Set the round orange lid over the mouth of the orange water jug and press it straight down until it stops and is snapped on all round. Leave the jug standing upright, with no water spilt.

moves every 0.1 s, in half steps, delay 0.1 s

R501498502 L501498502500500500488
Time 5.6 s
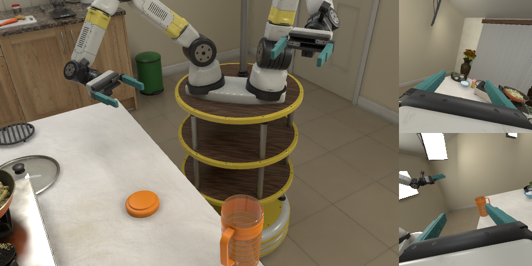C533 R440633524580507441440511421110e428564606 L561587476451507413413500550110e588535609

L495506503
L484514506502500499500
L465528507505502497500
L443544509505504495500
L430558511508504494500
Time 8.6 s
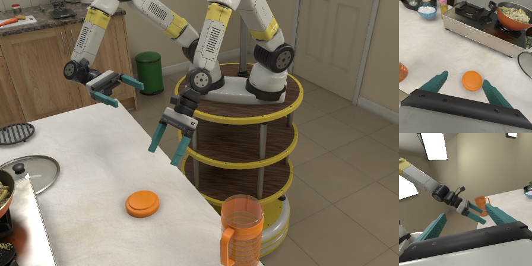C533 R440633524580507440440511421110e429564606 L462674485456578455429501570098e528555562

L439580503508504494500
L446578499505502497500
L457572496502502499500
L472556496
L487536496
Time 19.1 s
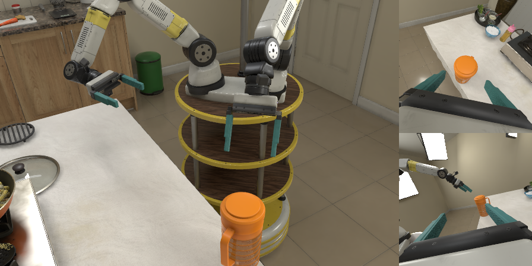C533 R440633524580507441440511421110e428564606 L530639447485581443403500525110e578547556

L504496514
L503498505
hold
hold
hold
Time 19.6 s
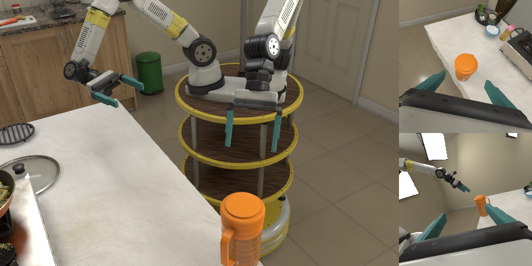C533 R440633524580507441440511421110e428564606 L531639450485581443403500525110e579545559

hold
hold
hold
hold
hold
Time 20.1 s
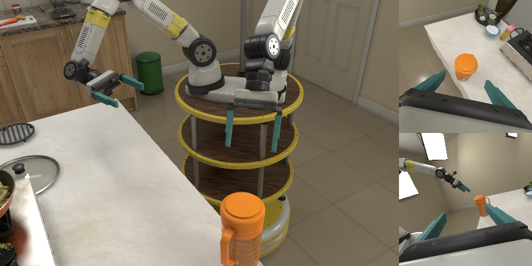C533 R440633524580507441440511421110e428564606 L531639450485581443403500525110e579545559

hold
hold
hold
hold
hold
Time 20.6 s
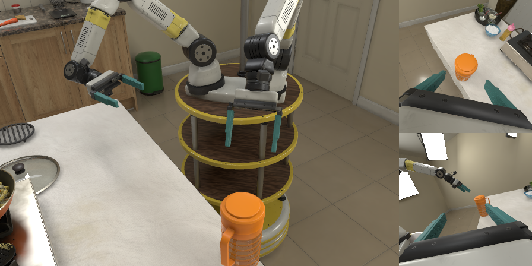C533 R440633524580507441440511421110e428564606 L531639450485581443403500525110e579545559

hold
hold
hold
hold
hold
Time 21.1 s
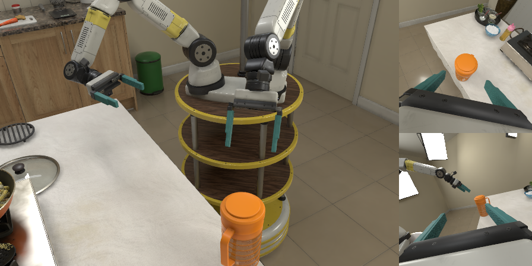C533 R440633524580507441440511421110e428564606 L531639450485581443403500525110e579545559

done
